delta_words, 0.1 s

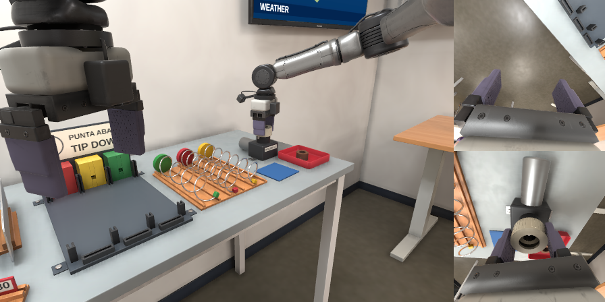R 118 245 890, 0 100 0, 55 0 84, 54. L -135 97 254, 0 100 0, 35 0 94, 94. Base. Camera 343, -1 34 94, 100 2 0

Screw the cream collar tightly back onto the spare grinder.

R down 4 close 12 L right 0 B500500500
